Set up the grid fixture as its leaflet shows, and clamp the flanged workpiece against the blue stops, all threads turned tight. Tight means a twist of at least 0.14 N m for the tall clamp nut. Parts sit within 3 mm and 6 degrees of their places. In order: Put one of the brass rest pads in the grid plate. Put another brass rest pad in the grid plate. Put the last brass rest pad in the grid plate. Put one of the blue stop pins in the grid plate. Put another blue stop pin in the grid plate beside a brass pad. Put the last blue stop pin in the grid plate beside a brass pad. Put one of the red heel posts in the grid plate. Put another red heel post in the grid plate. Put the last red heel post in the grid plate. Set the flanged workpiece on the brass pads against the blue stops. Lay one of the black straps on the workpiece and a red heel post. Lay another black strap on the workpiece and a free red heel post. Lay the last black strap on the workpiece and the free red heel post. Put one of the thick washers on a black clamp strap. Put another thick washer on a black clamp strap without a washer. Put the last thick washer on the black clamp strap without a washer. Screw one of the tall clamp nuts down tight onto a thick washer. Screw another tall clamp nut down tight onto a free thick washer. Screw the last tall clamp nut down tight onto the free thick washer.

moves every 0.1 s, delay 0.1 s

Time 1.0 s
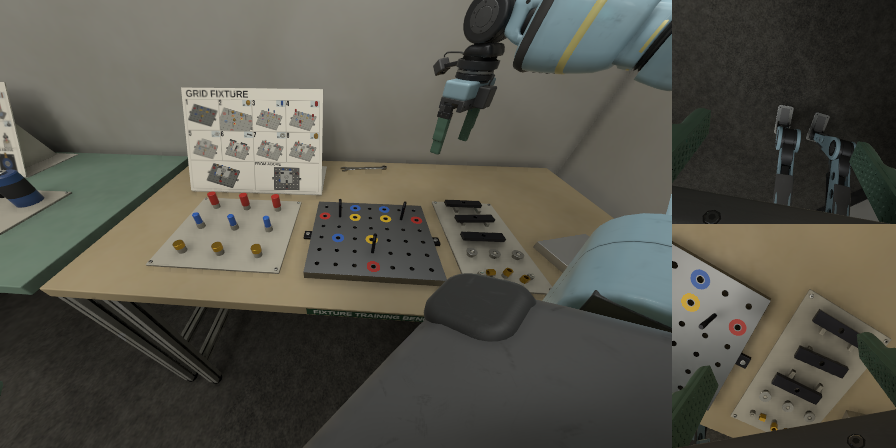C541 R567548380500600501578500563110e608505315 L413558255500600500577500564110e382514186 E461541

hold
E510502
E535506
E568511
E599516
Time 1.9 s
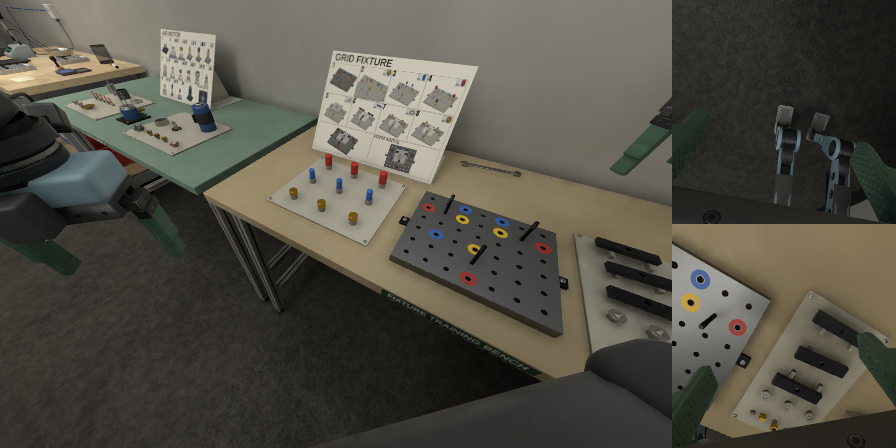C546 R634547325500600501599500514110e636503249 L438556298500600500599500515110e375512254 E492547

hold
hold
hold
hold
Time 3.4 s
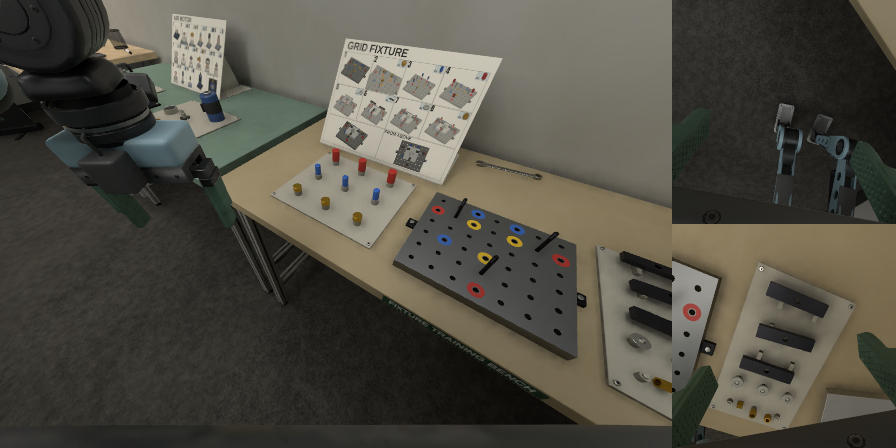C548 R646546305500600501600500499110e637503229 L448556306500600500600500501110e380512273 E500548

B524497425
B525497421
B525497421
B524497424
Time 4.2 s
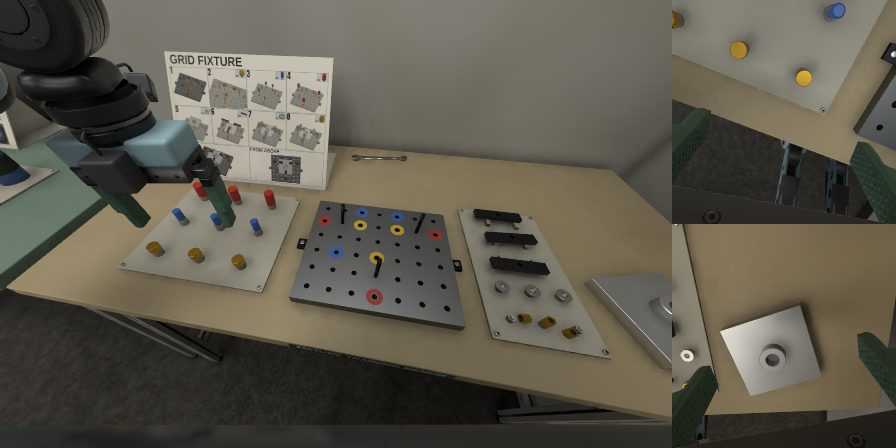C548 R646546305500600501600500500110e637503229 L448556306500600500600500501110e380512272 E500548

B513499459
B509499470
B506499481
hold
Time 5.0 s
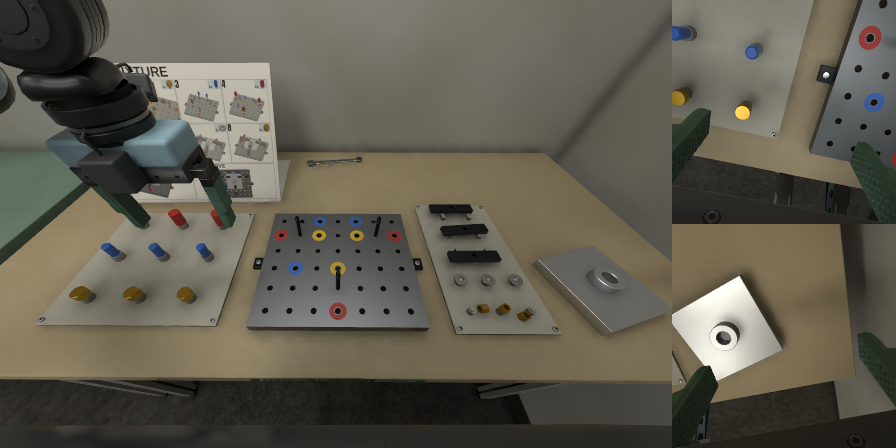C548 R646546305500600501600500499110e637503229 L448556306500600500600500501110e380512273 E500548

R499501499 L498501500500500500460
R495506490 L488503498500500500460
R490511480 L476506495500500500460
R487514475e515532478 L470507493500500500460
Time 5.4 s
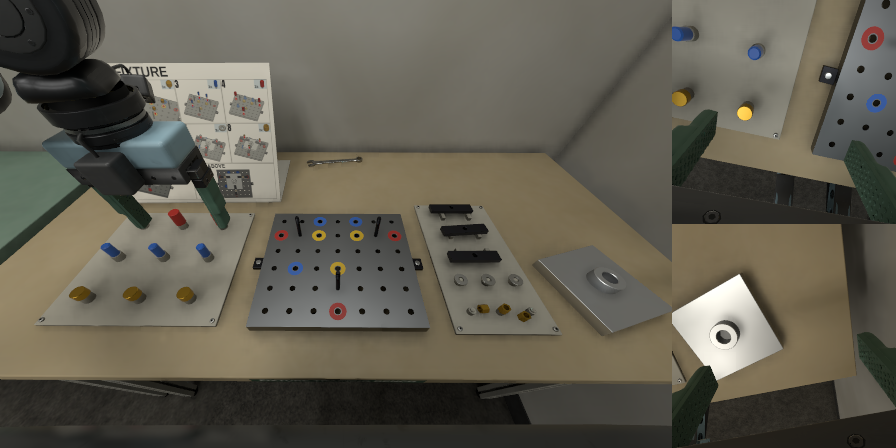C548 R645547304500600501600500499110e638504227 L446556306500600500600500501093e378513271 E500548

R486514474e513532479 L468507493500500500460
R486515475e507519478 L468508494500500500474
R484516473e499497472 L465509494
R483517470499500500500e493484468 L462509493
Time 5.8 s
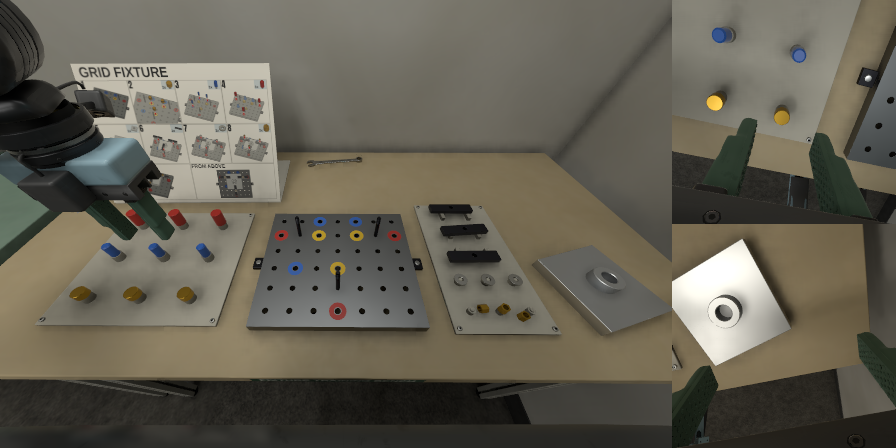C548 R639554293500600501600500499110e643516218 L433560303500600500600500501038e369519262 E500548

R484516469 L458510492
R487514474499500501500 L454511491
R491510482 L450512490
R496506491 L449513490
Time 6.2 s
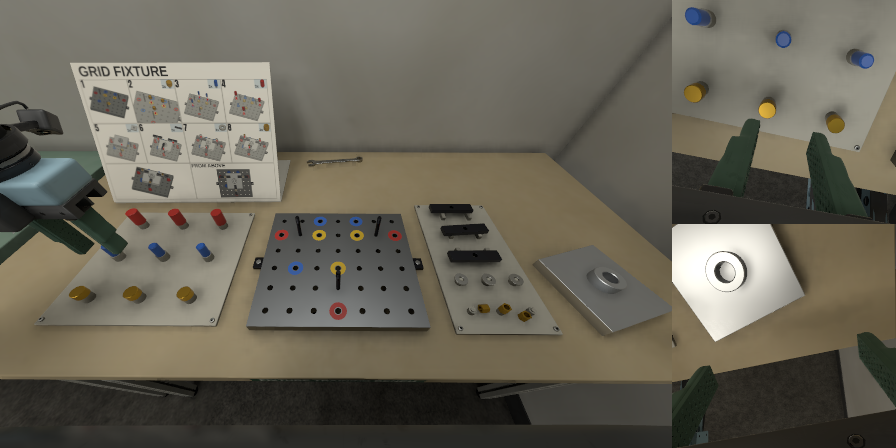C548 R632561280500600500600500500110e640509203 L412564299501600500600499501038e358529243 E500548

L452514491
R500500500 L462520493
L473525495
L486526498
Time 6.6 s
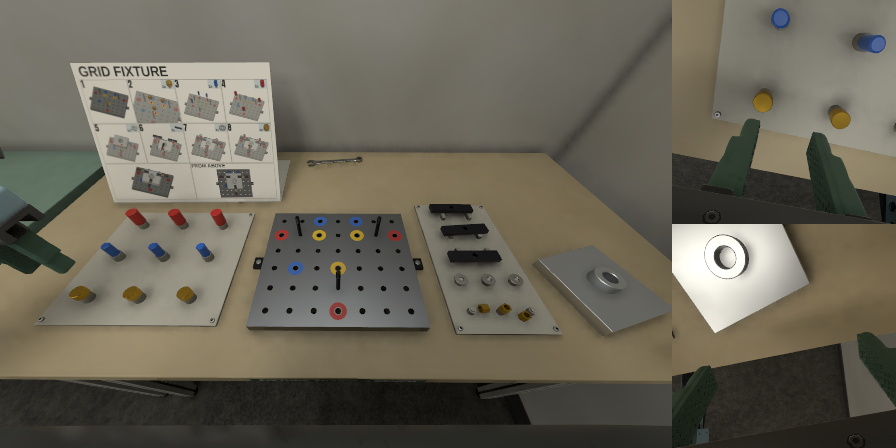C548 R631562279500600500600500500110e639509202 L395571296501600500600499501038e355534232 E500548

L496521500
L500512500
hold
hold
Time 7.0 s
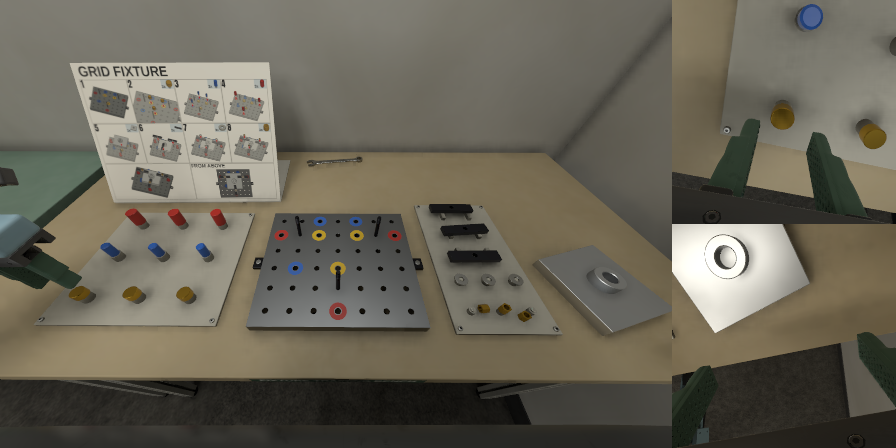C548 R631562279500600500600500500110e639509202 L391579295500600500600500501038e354537228 E500548

L500508501
L499516501
L499519500
L500516500
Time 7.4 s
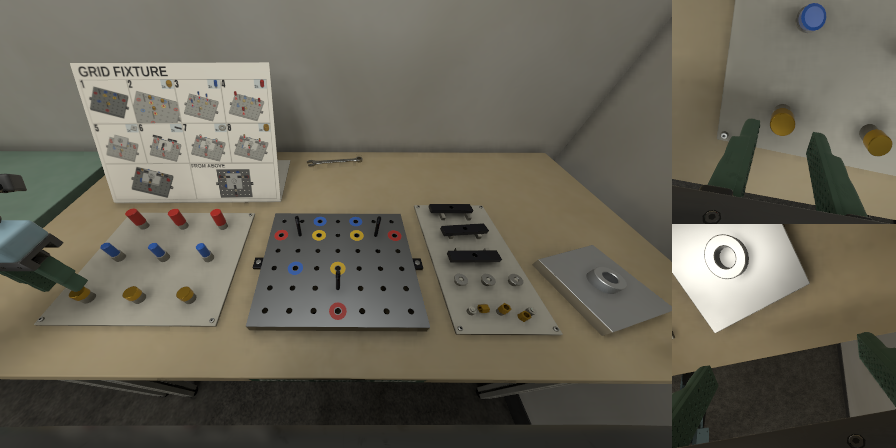C548 R631562279500600500600500500110e639509202 L391583295500600500600500501038e354537228 E500548

L500513500
L500511500
L500506500
L500502500
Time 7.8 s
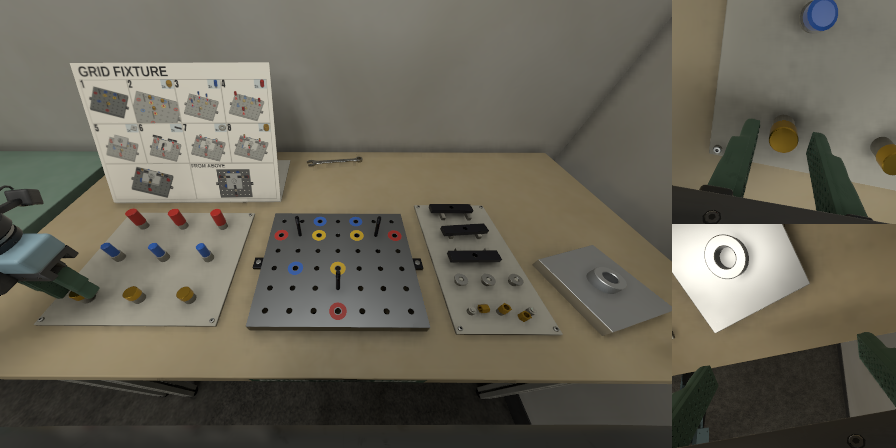C548 R631562279500600500600500500110e639509202 L391589295500600500600500501038e354538227 E500548

hold
hold
L500500500500501500473
hold
L500500500500500500500
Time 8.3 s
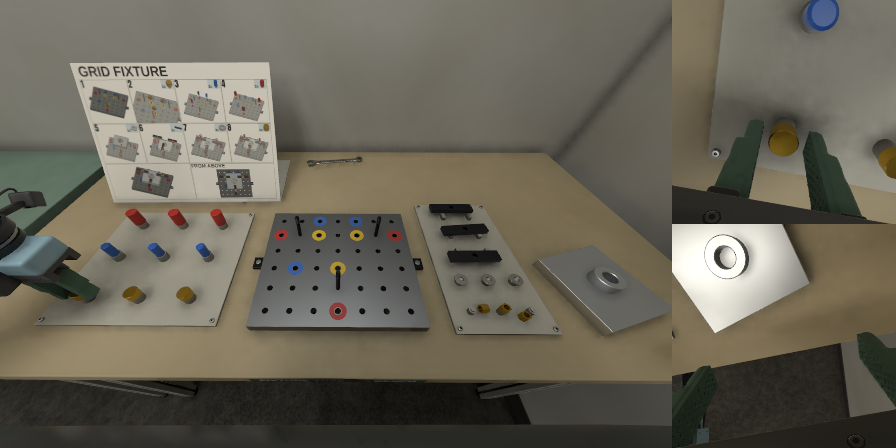C548 R631562279500600500600500500110e639509202 L391590295500600500600500500026e354538227 E500548

hold
hold
hold
L500495500
L500487500
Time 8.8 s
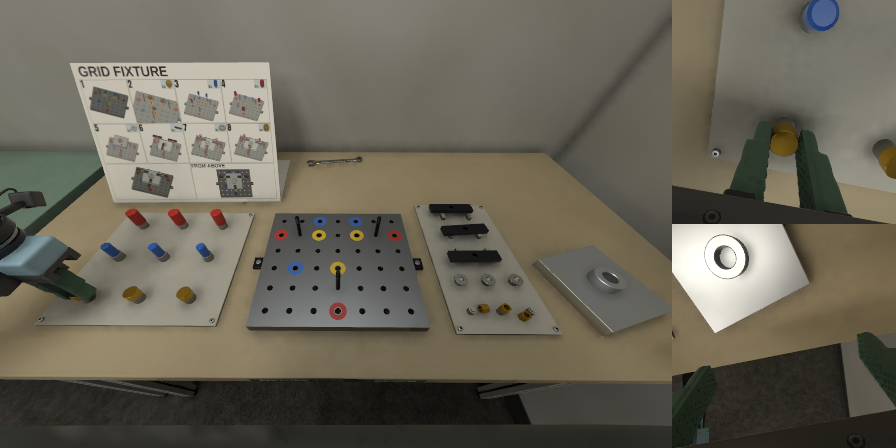C548 R631562279500600500600500500110e639509202 L391589295500600500600500500020e354538227 E500548

L500476500
L500467500
L504462500
L511462501e503489513
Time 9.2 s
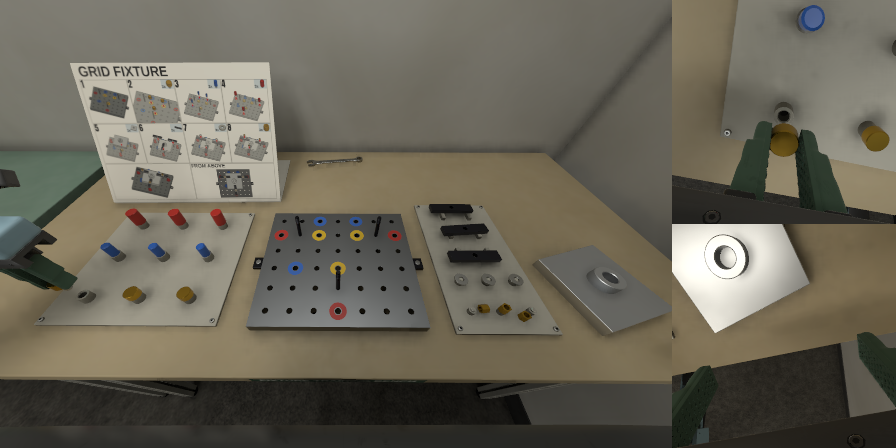C548 R631562279500600500600500500110e639509202 L391578295500600500600500500020e354537228 E500548

L524470503e505485520
L540485506e508482529
L550496506
L554499506
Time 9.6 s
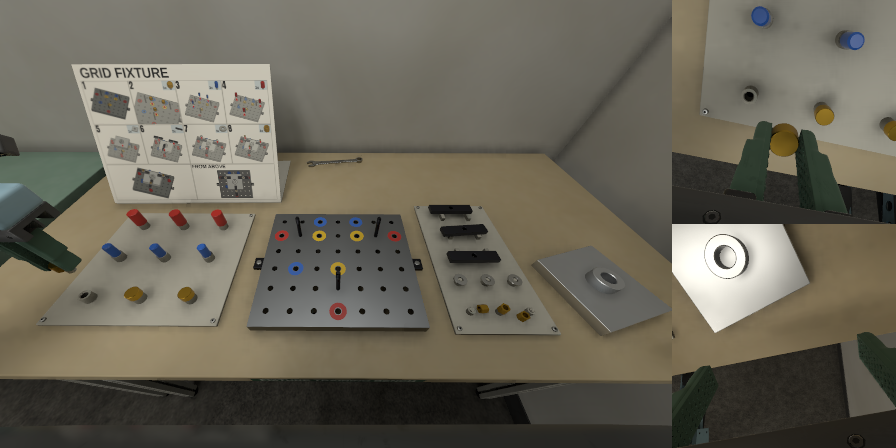C548 R631562279500600500600500500110e640509203 L404568297500600500600500500020e356531237 E500548

L554500507
L554501507
L553500507e524483541
L553500506e528482540
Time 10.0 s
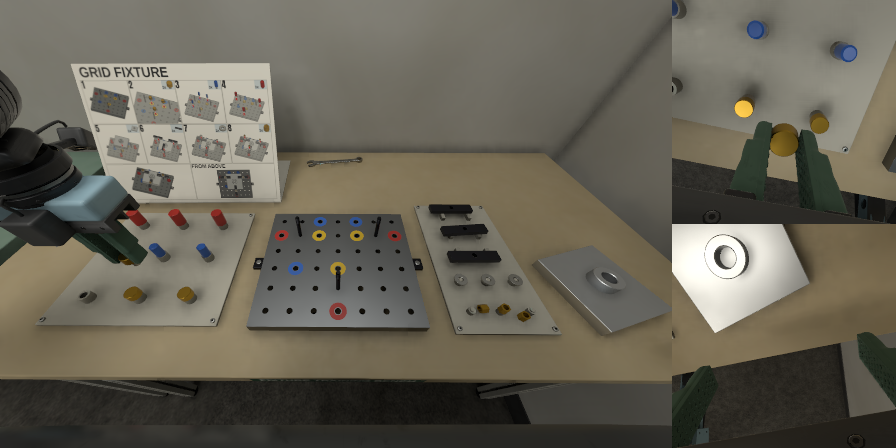C548 R631562279500600500600500500110e640509202 L427568300499600500600501500020e363525254 E500548

L553500506e532484540
L554500507e536486540
L554499507e538486537
L553500507
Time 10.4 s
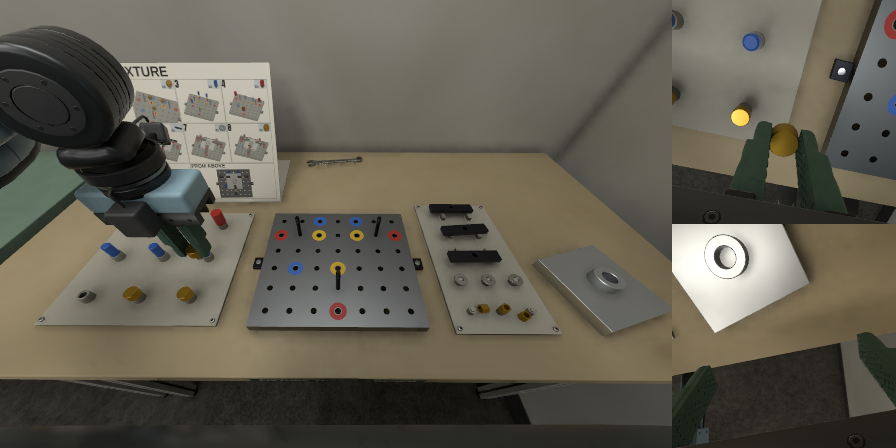C548 R631562279500600500600500500110e639509202 L450568303499600500600501500020e377517272 E500548

L553500507
L553500507
L553500506e547492525
L553500506e548492521
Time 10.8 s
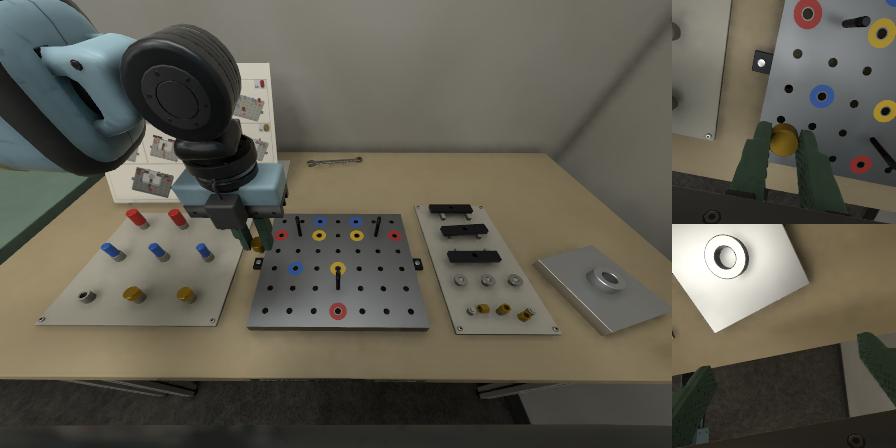C548 R631562279500600500600500500110e639509202 L473568306500600500600500500020e396513286 E500548

L552500507500500499500e549494518
L550502506
L542508505
L528515504
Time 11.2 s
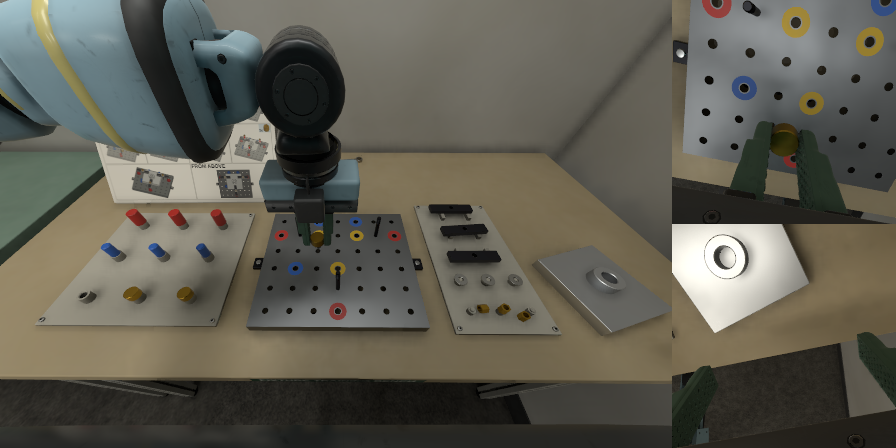C548 R631562279500600500600500500110e639509202 L495569308500600500600500500020e417511294 E500548

L514521503
L505525501
L501525500500500500500
L500522500
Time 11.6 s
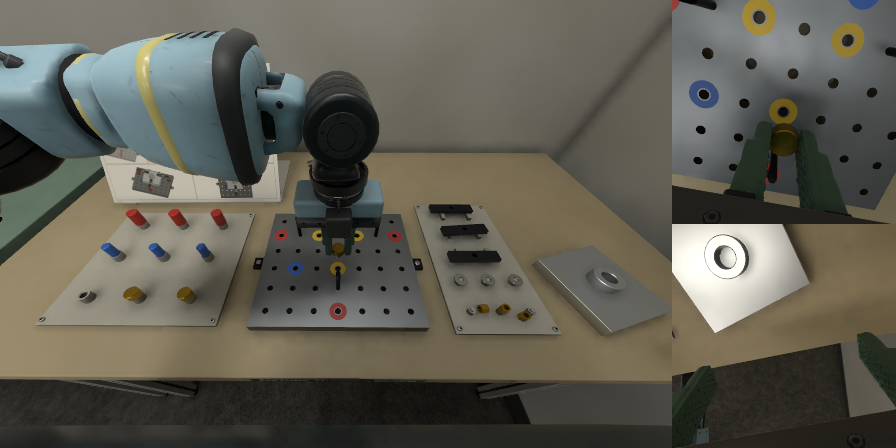C548 R631562279500600500600500500110e640509202 L501578309500600500600500500020e425516297 E500548

L500516500e500504501
Le500500500
L500501500
hold
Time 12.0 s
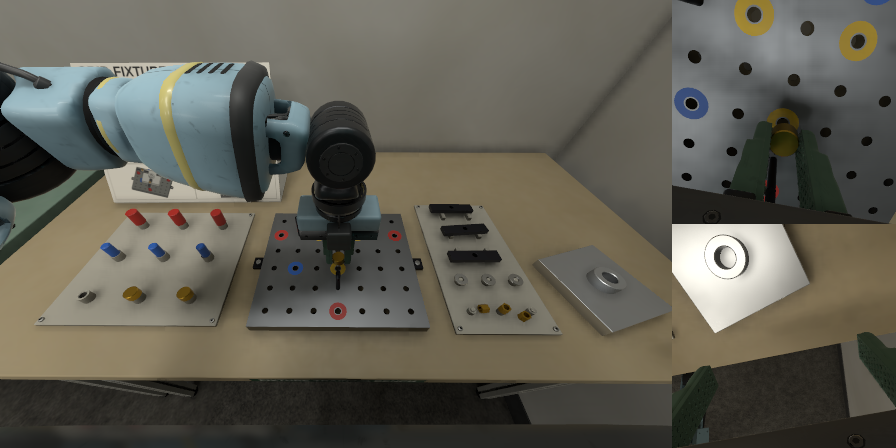C548 R631562279500600500600500500110e639509202 L501583309500600500600500500020e425518298 E500548

hold
L499503500
L499506499
L499507499
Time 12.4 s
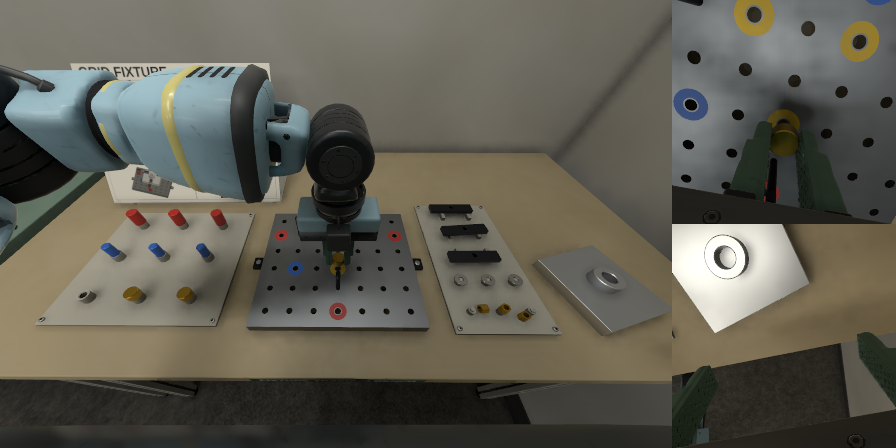C548 R631562279500600500600500500110e639509202 L501585309500600500600500500020e425519298 E500548

L500507499
L500507500
L500508500
L500509500
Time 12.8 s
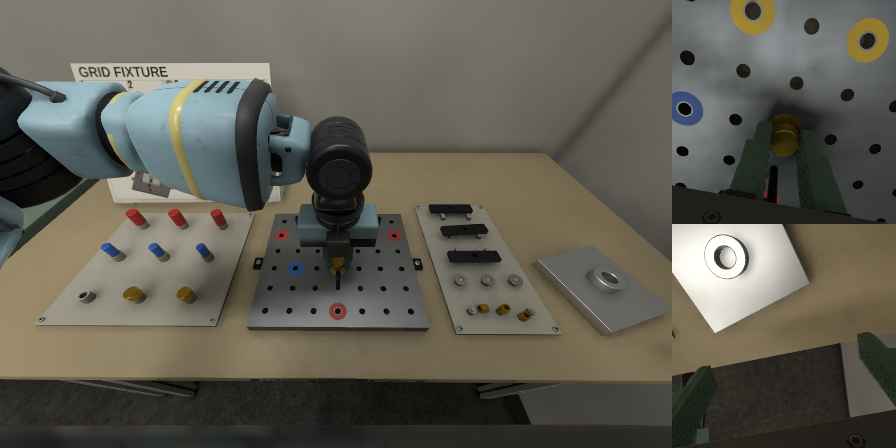C548 R631562279500600500600500500110e639509202 L501588309500600500600500500020e425520298 E500548

L500509500
L500505500
hold
hold
L500502500500500500510
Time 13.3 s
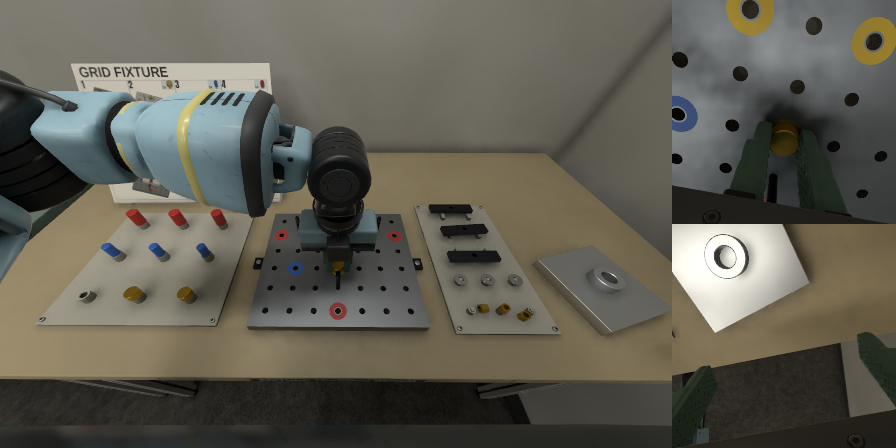C548 R631562279500600500600500500110e639509203 L501590309500600500600500500020e425522299 E500548

L500502500500500500509
hold
L500501500
L500494500
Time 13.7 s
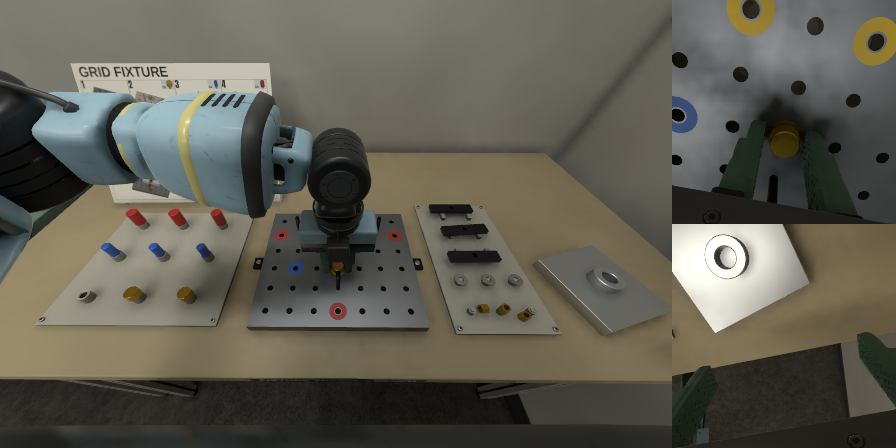C548 R631562279500600500600500500110e640509202 L501590309500600500600500500030e425522299 E500548

L500483500
L499470500
L497462500e497479494
L486465498500500500508e486481492
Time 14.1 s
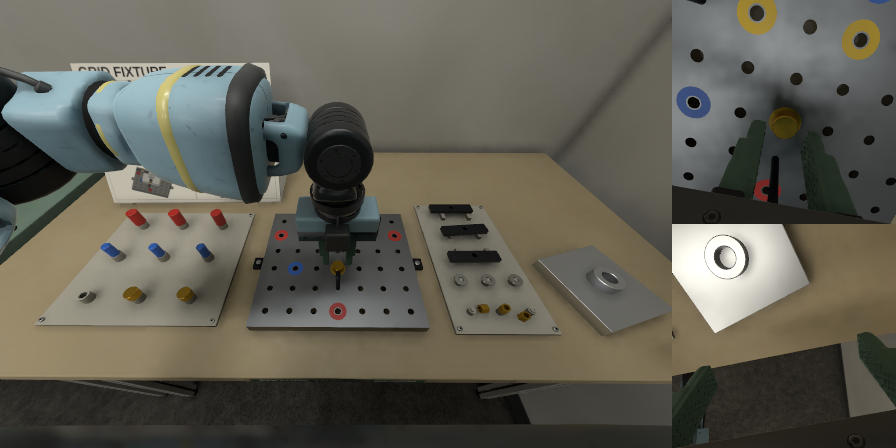C548 R631562279500600500600500500110e639509202 L500581308500600500600500500029e425519298 E500548

L470476495e471488490
L457488493e458494487
L450495493e453499484
L448499493e452503481
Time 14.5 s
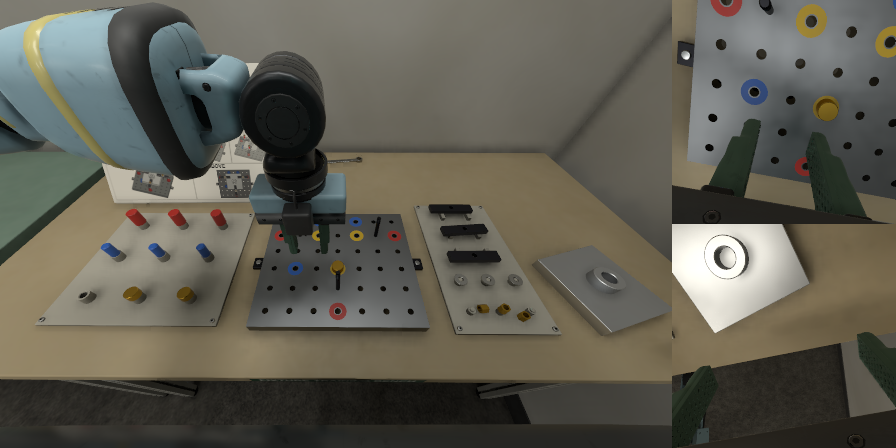C548 R631562279500600500600500500110e640509202 L487572306500600501600500500037e413513294 E500548

L448500493e452506478
L449500492e455506475
L448500492e455508471
L448500492e456508467
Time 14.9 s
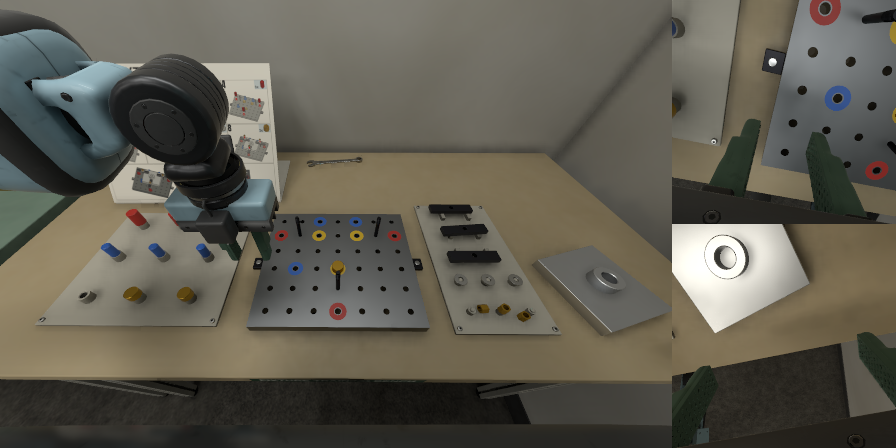C548 R631562279500600500600500500110e639509202 L464572303501600500600499500037e392515284 E500548

L448500492e459511465
L448500492e462511462
L447501492
L448500492
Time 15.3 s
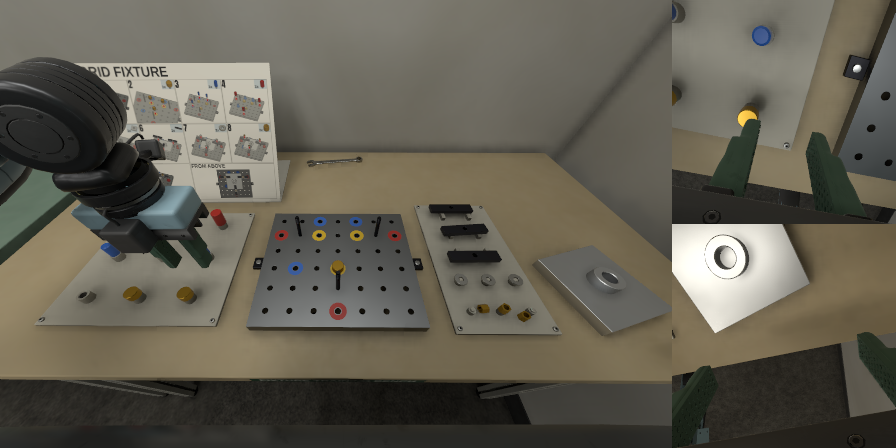C548 R631562279500600500600500500110e639509202 L442572300501600500600499500037e374520269 E500548

L449500492
L452503493500500501500
L456509494
L467515495
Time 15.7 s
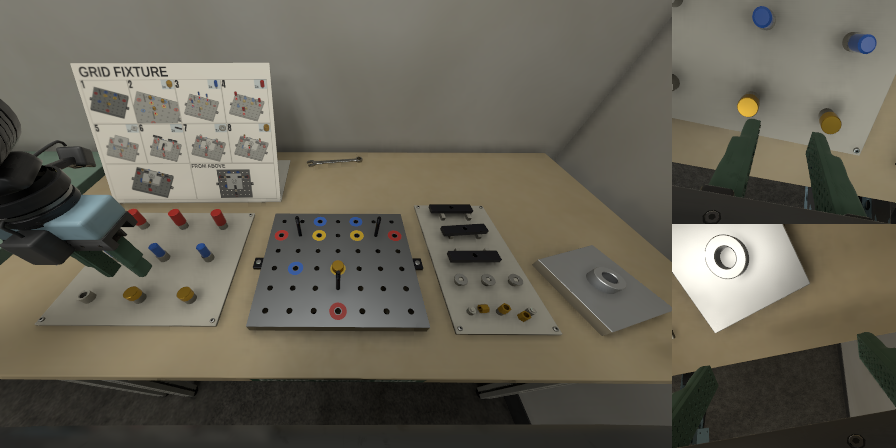C548 R631562279500600500600500500110e639509202 L420573296501600500600499500037e361527250 E500548

L482519498
L494516500
L499508500
hold
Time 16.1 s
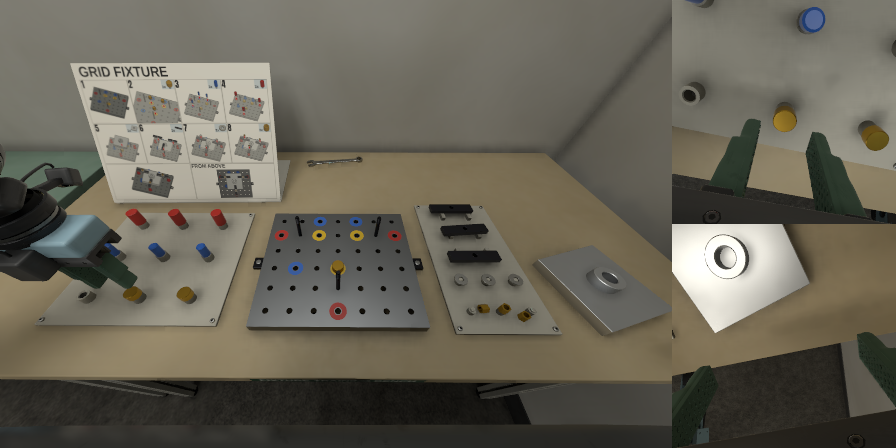C548 R631562279500600500600500500110e639509202 L413580295500600500600500500037e357532242 E500548

hold
hold
L501508500
L501516500
L501518500
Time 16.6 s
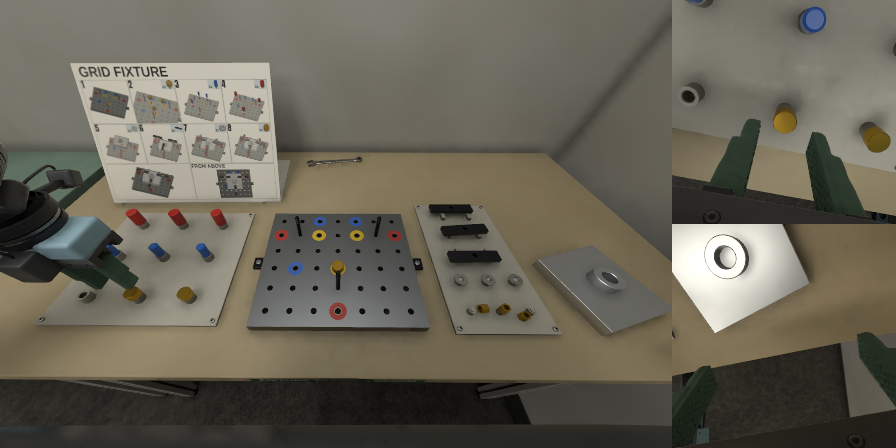C548 R631562279500600500600500500110e639509202 L413581295500600500600500500037e357532242 E500548

L501515500e500501499
L500513500e500499499
L500510500
L500506500
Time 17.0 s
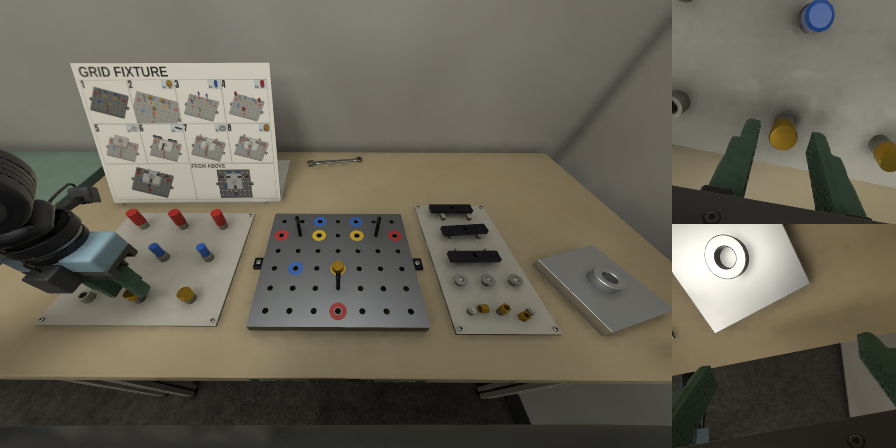C548 R631562279500600500600500500110e639509202 L413588295500600500600500500037e357533242 E500548

hold
hold
hold
L500500499500500500473
hold
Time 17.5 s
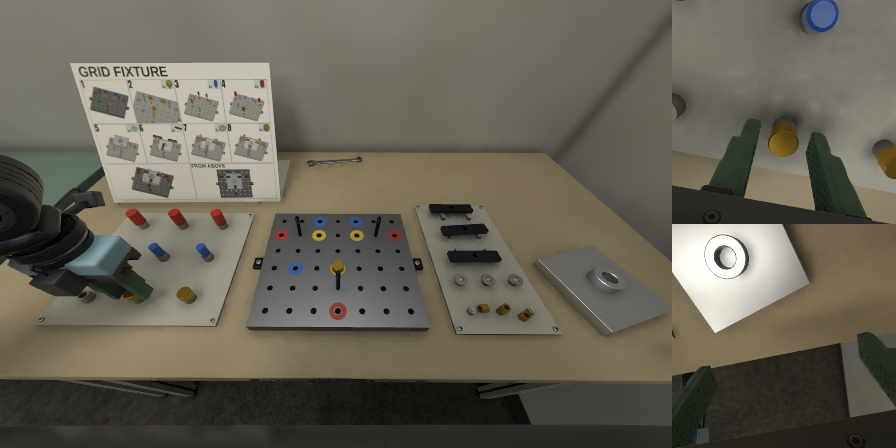C548 R631562279500600500600500500110e639509202 L413589295500600500600500500037e357533242 E500548

L500500500
hold
hold
hold
L500495500
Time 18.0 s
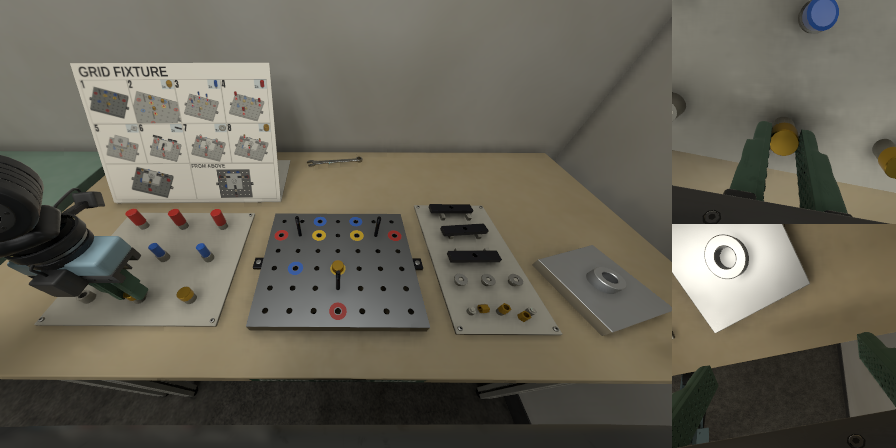C548 R631562279500600500600500500110e639509202 L413589295500600500600500500020e357534242 E500548

L500487500
L500477500
L500468500
L504463502
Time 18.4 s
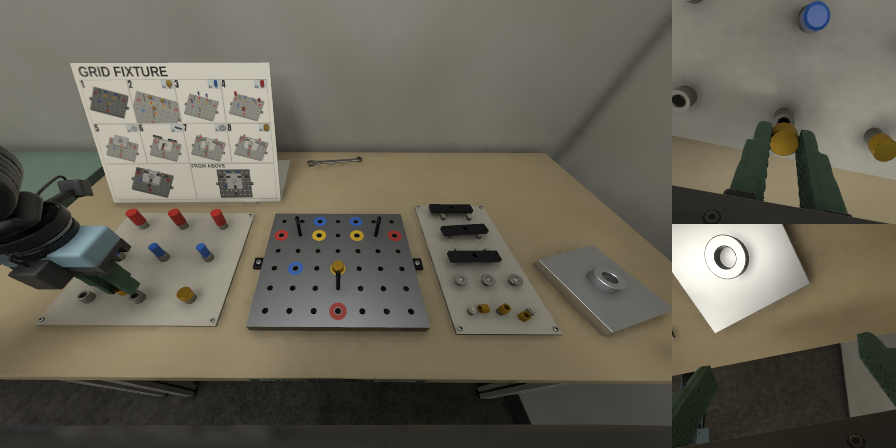C548 R631562279500600500600500500110e639509202 L413582295500600500600500500020e357532242 E500548

L510462504
L522470509
L536484516e518479536
L546495520e525480544
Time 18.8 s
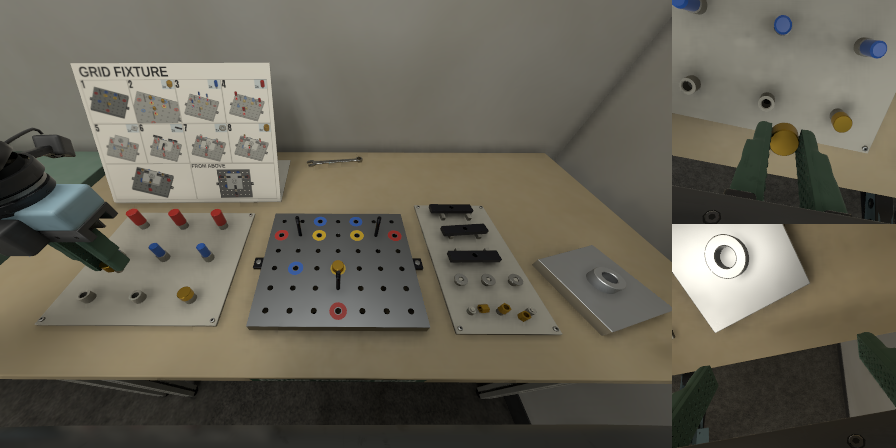C548 R631562279500600500600500500110e640509203 L420568298500600500600500500020e360527248 E500548

L549499521e529484545
L549501521e532486543
L549500521e535486540
L549500521e538489538
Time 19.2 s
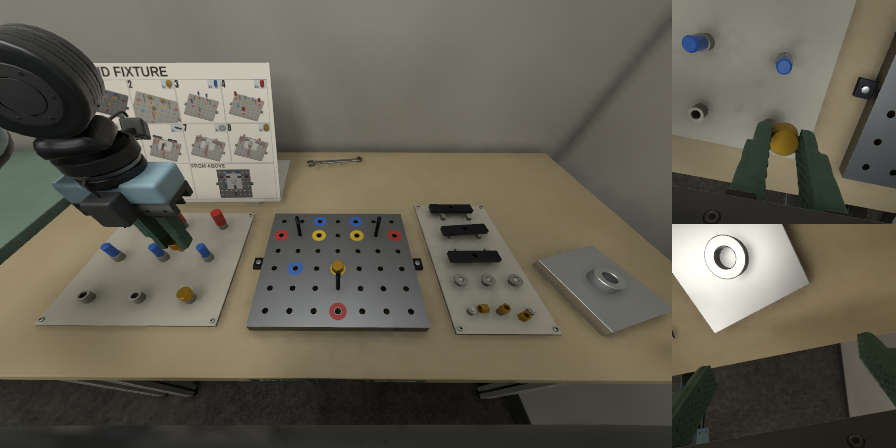C548 R631562279500600500600500500110e639509202 L441568307499600500600501500020e372519267 E500548

L549500521e540490535
L549500521
L549500521500500499500
L548500521
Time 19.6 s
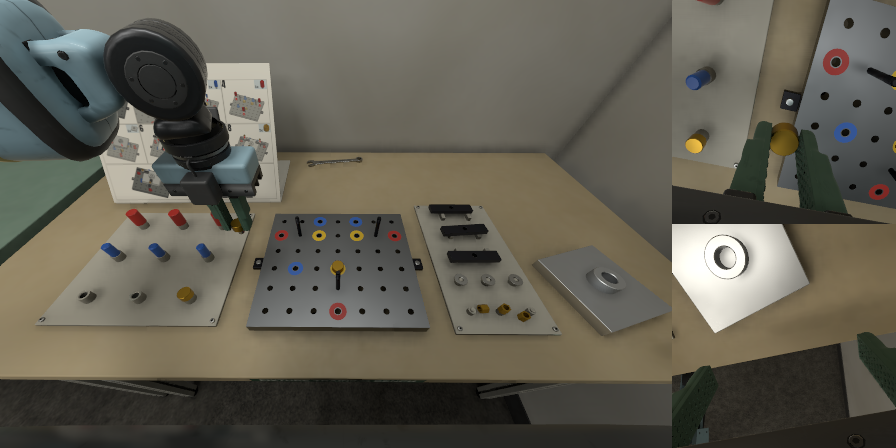C548 R631562279500600500600500500110e639509202 L462568316499600500600501500020e390515283 E500548

L549500521
L547501521e546497519
L544504519e544498515
L534509515
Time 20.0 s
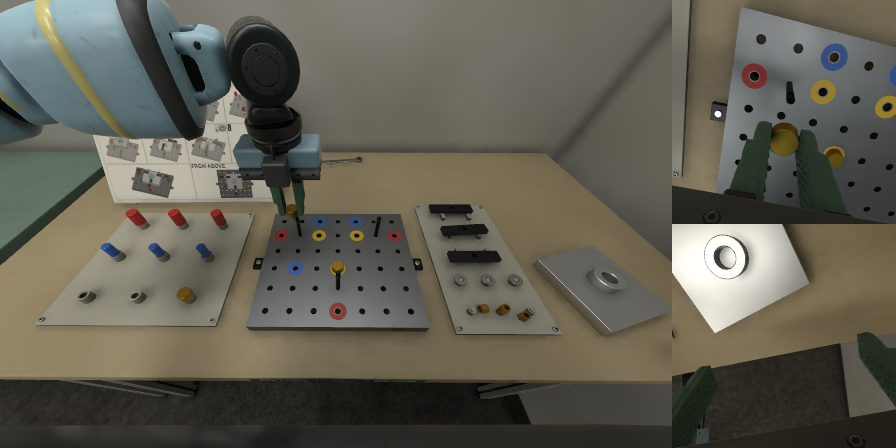C548 R631562279500600500600500500110e639509202 L483568325500600499600500500020e410514293 E500548

L520517509
L509523505
L503526502
L500524501
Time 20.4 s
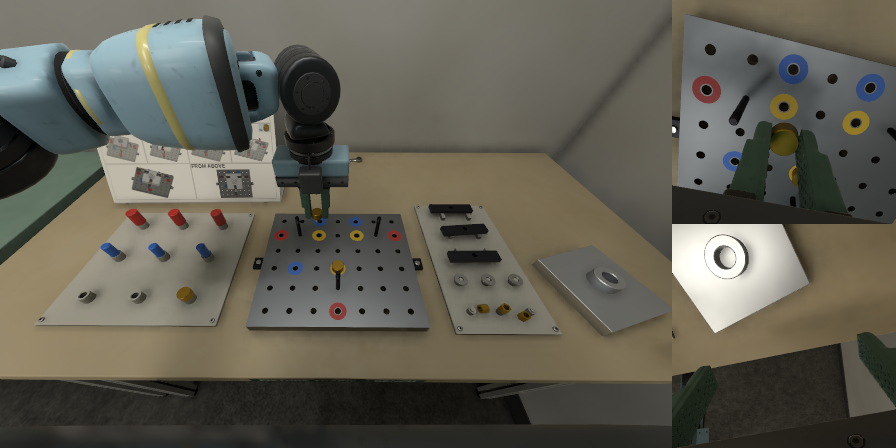C548 R631562279500600500600500500110e640509202 L491576329500600500600500500020e421517297 E500548

L500522500
L500516500
hold
hold
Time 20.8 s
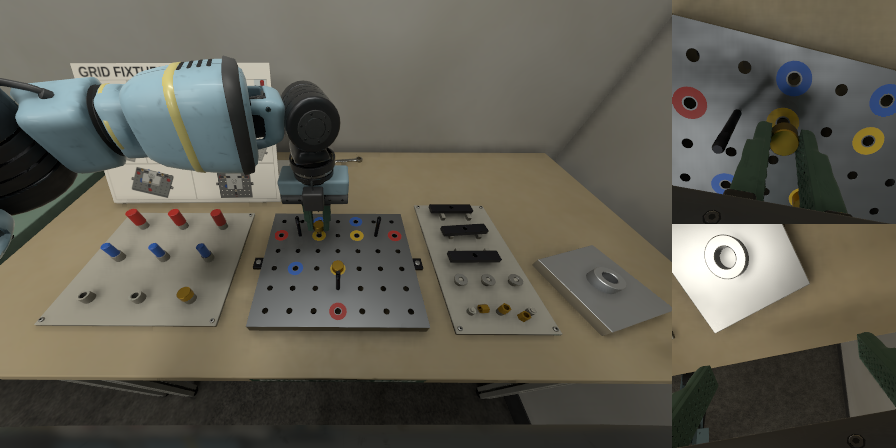C548 R631562279500600500600500500110e639509202 L491584329500600500600500500020e420522298 E500548

hold
hold
L499503500
L498507500
L499509500
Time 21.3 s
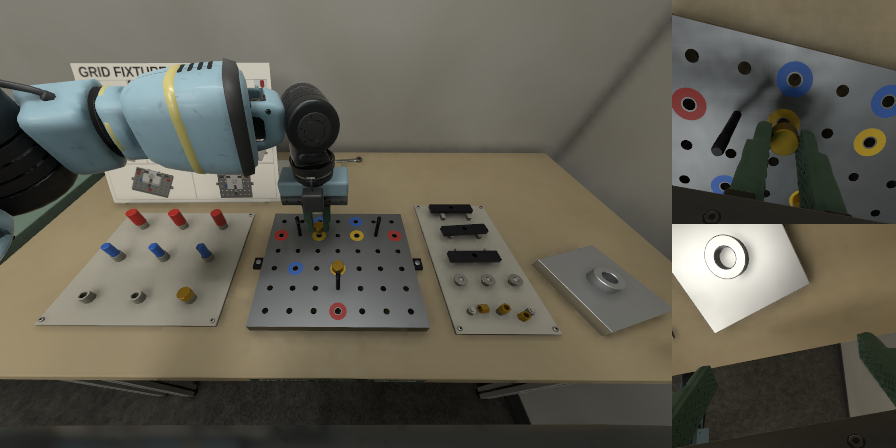C548 R631562279500600500600500500110e639509202 L491585329500600500600500500020e420523298 E500548

L500509500e499502500
L500509500e500501500
L500509500
L500506500
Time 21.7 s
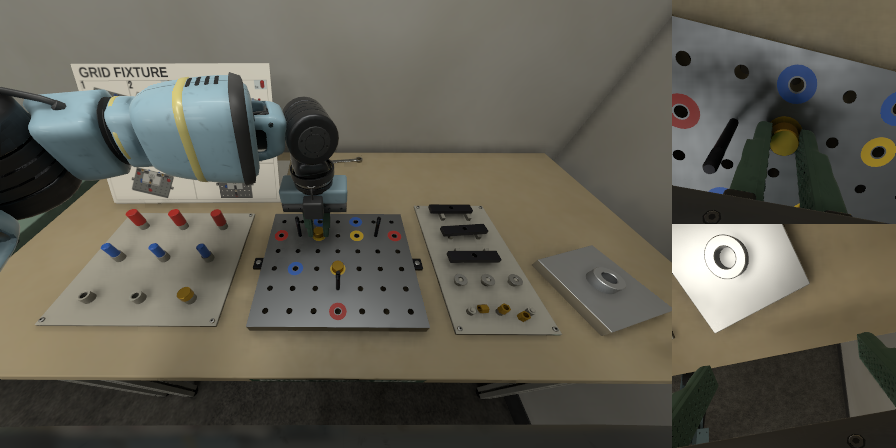C548 R631562279500600500600500500110e639509202 L491589329500600500600500500020e420524298 E500548

hold
hold
L500502500500500500510
L500502500500500500509
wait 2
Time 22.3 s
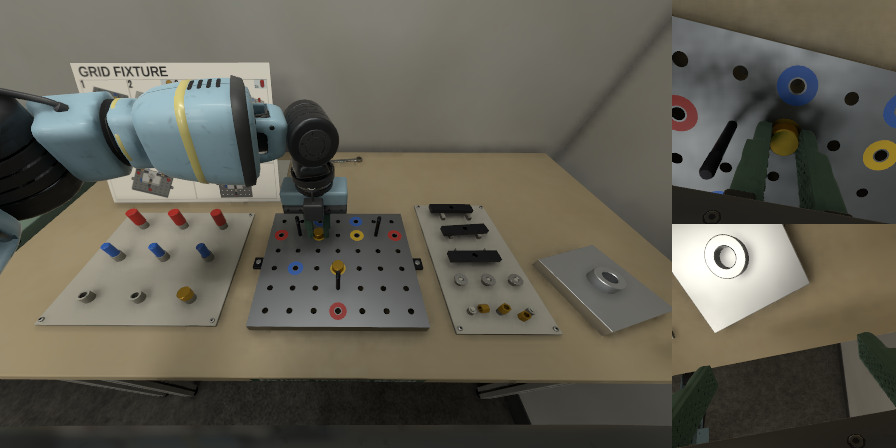C548 R631562279500600500600500500110e639509202 L491590329500600500600500500020e420525299 E500548

hold
L500500500
L500498500
L500488500
L499476500
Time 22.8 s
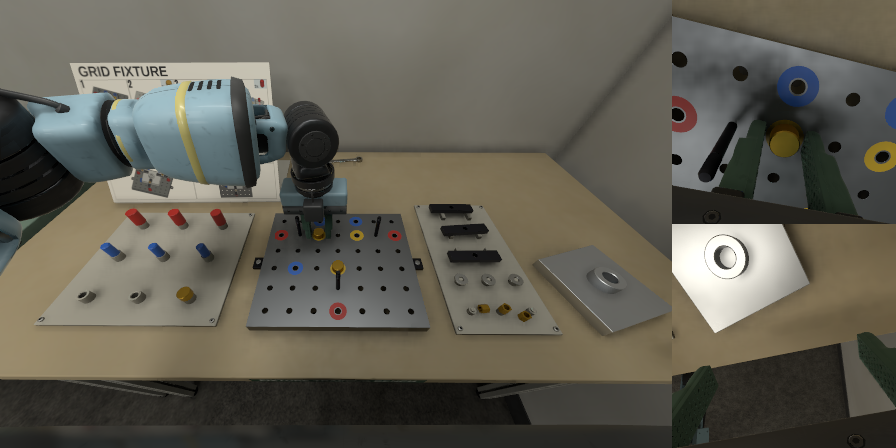C548 R631562279500600500600500500110e639509202 L491590328500600500600500500029e420525298 E500548

L498467499
L495463497500500500508e494481494
L482470490e482482491
L468481481e468486487
